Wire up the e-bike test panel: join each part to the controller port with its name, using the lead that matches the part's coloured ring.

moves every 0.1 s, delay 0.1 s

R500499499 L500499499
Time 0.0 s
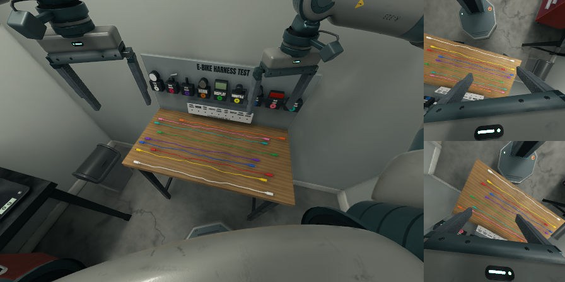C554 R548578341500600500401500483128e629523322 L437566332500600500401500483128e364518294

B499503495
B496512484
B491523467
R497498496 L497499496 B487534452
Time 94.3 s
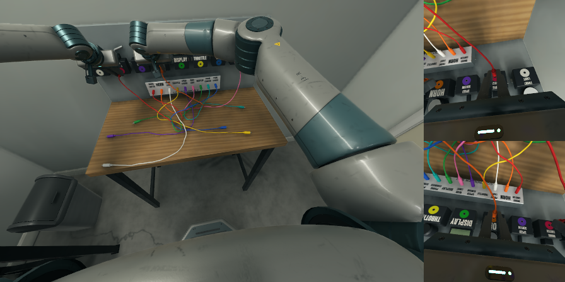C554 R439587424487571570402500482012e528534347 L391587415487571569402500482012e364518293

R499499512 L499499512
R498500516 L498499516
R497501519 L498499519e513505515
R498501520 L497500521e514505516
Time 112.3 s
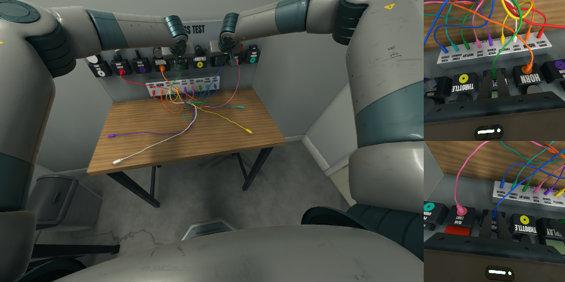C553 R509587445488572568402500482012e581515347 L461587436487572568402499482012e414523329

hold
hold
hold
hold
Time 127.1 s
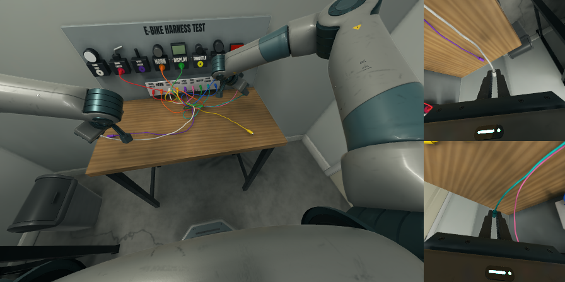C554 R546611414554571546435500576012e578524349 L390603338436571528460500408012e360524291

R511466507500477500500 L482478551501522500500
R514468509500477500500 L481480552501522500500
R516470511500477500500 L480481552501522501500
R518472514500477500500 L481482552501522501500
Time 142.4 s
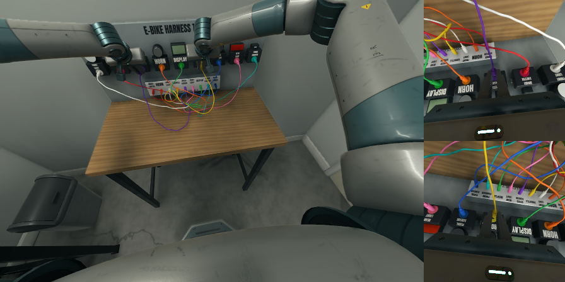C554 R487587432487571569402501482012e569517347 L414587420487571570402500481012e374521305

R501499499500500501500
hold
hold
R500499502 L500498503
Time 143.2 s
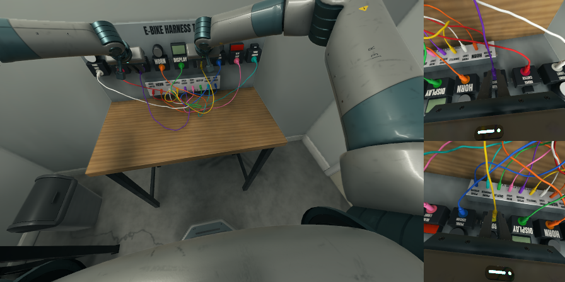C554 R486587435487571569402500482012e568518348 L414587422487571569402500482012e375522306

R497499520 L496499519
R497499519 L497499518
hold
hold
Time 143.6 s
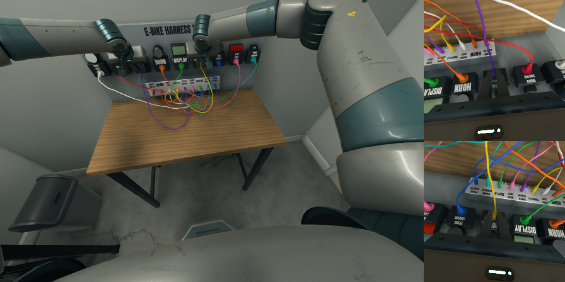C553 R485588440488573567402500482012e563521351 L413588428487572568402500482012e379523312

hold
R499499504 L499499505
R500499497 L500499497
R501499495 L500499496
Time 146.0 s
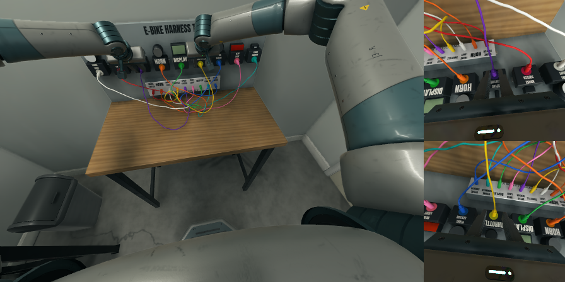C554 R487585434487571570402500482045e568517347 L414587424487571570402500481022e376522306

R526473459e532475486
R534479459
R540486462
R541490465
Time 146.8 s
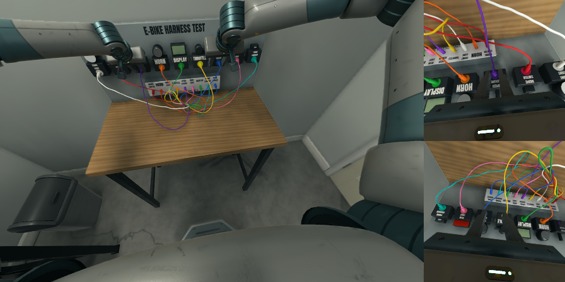C554 R507574411486570570402500481045e594506337 L414587423487570570402500481022e375522306

R508498492
hold
hold
hold
hold
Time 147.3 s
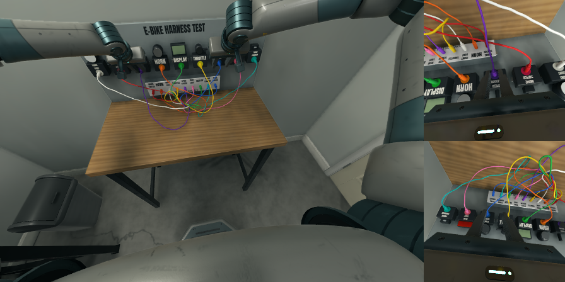C554 R509574410487571570402500482045e596505336 L414587423487570570402500481022e376522306

hold
L500498500
L499499501
hold
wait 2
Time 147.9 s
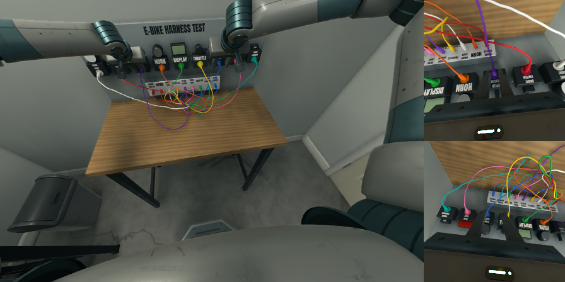C554 R509574410487571570402500482045e596505336 L414587423487570570402500481022e376522307

L500499499500500500478
hold
hold
hold
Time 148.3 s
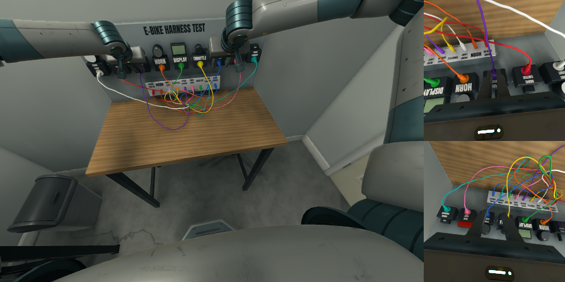C554 R509574410487571570402500482045e596505336 L413587424487571570402500481012e376522307

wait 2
L500499501
L500499503
L499499508e509500507
L498499513e510502508
L498499513
hold
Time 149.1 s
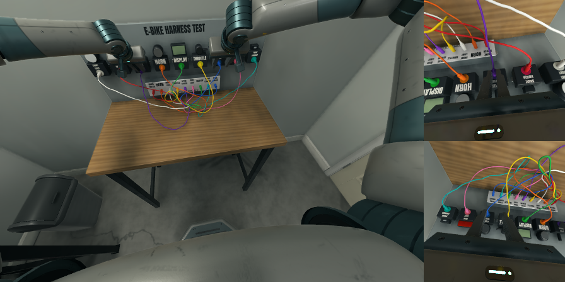C554 R509574410487570570402500482045e596505337 L413587425487572568402500481012e377522308

hold
hold
hold
hold
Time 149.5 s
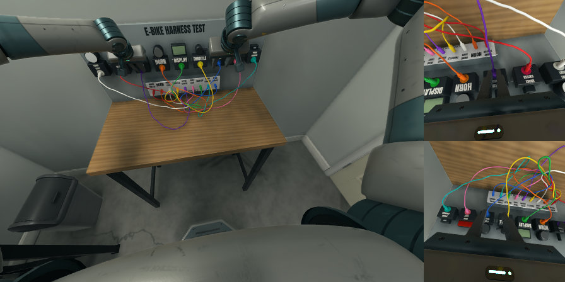C554 R509574411487570570402500482045e596506338 L413587426487573568402500481012e378522310

L499499504
L500498498
L500498496
hold
L501498497501501500500
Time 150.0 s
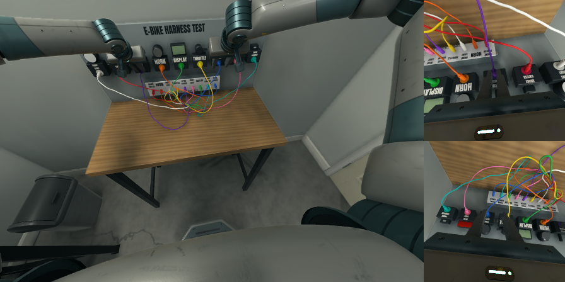C554 R509574410487571569402500482045e596505336 L413587424487571569402500481012e376521307

R501498497 L501498498
hold
hold
L500498502
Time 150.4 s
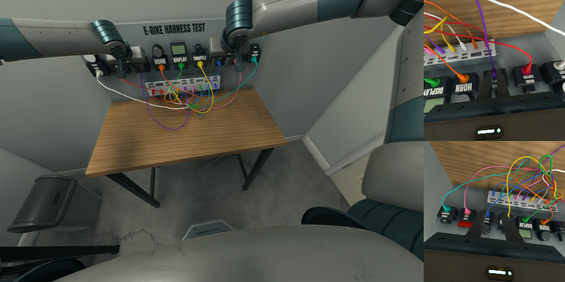C554 R509574410487571570402500482045e597505336 L413587424487571569402500482012e376522306

L499499506
L498499510
L497499513
L497499513
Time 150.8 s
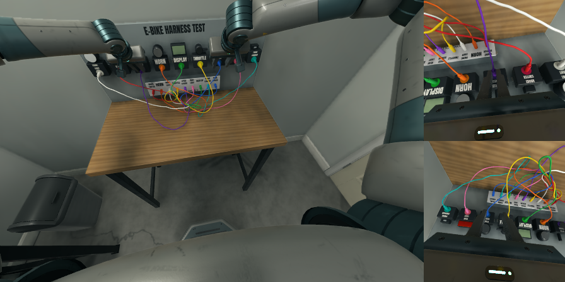C554 R509574410487570570402500482045e596506337 L413587425488572568402500482012e377522309

hold
hold
hold
hold
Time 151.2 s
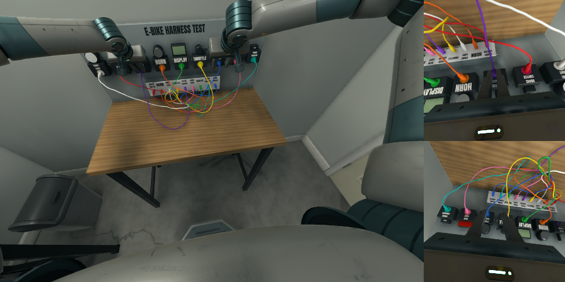C554 R509574411487570570402500482045e596506338 L413587426488573567402500482012e378523310

hold
L498499504
L500498498
L500498496e495497495
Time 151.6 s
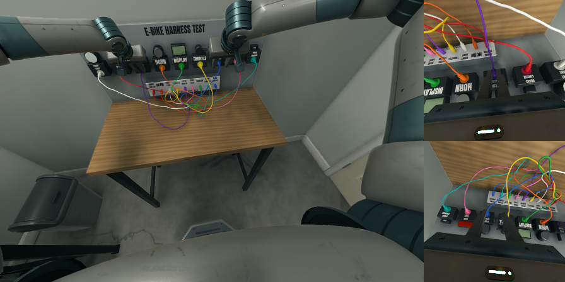C554 R509574411487571570402500482045e596506338 L413587426488573567402500482012e378522310

hold
hold
hold
hold
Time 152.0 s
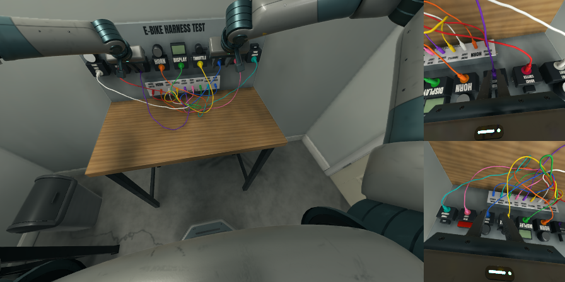C554 R509574410487571569402500482045e596505336 L413587423487571569402500482012e376521306

hold
L501498497500500500533
hold
hold
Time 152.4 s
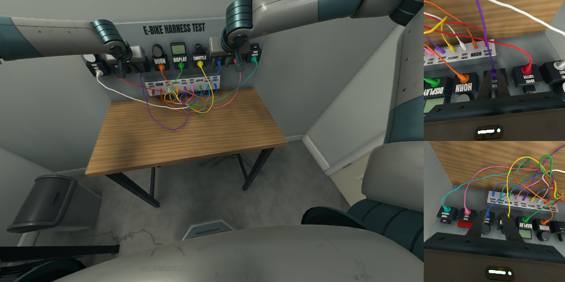C554 R509574410487571570402500482045e597505336 L414587423487571569402500482039e376521306

hold
L500499499
hold
L501495494
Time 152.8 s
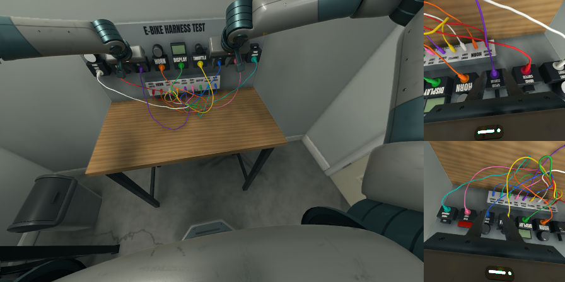C554 R509574410487571570402500482045e596505336 L414587423487571569402500482045e376521306

L502489486
L503481474
L503475460
L503474449e479481473
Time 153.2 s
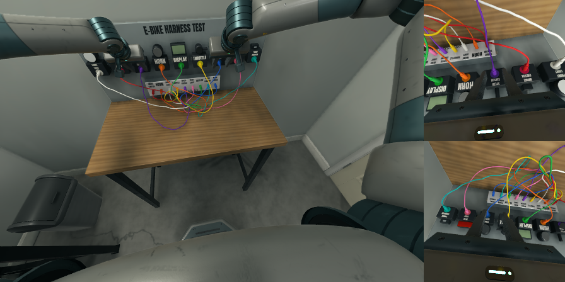C554 R509574410487571570402500482045e596505336 L414583418487571569402500482045e373518302

L502475444e477482470
L501481446e479485471
L500486453e482490475
L500491463
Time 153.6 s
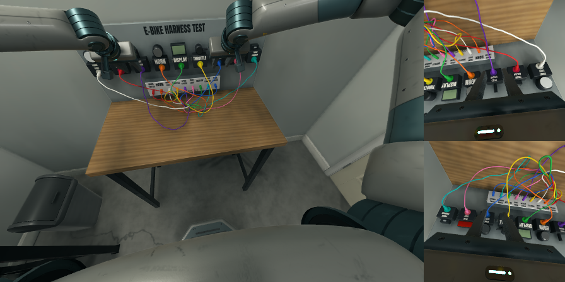C554 R509574410487571570402500482045e597506336 L415576401487570570402500482045e365512292

L499494473
L500497483
L500498491
hold
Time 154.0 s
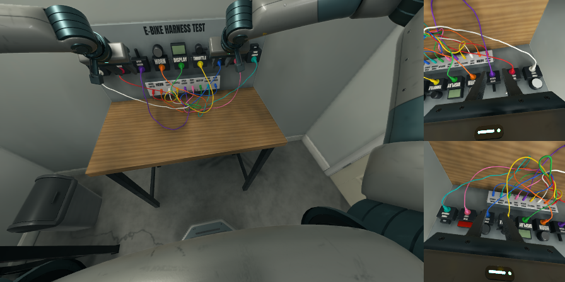C554 R509574410487571570402500482045e597505336 L414574393487571570402500482045e362511288

hold
hold
hold
hold
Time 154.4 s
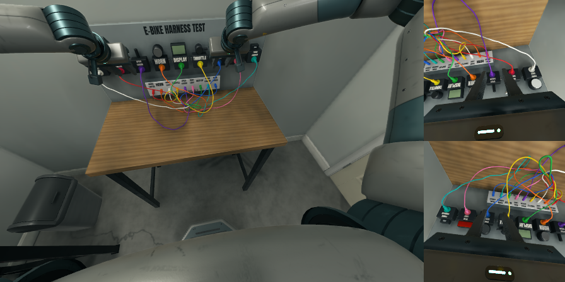C554 R509574410487571570402500482045e596505336 L414574392487571569402500482045e362511288

hold
hold
hold
hold
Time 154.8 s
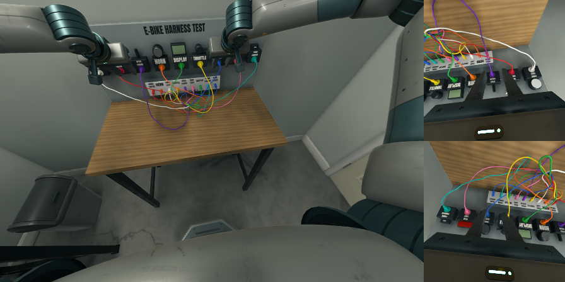C554 R509574410487571570402500482045e596505336 L414574393487571569402500482045e362511288

done
